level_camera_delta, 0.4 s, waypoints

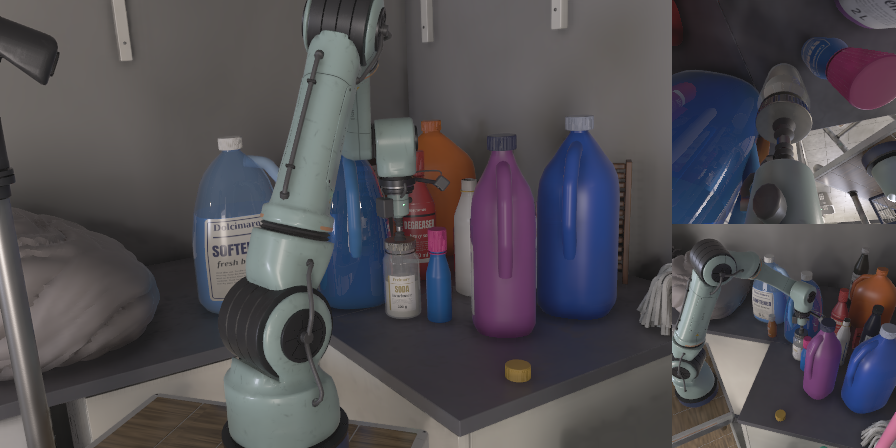R 102 346 1260, 0 100 0, 45 0 -90, 40. Camera 496, -2 23 97, 100 7 0

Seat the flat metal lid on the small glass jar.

R497478494505503497500
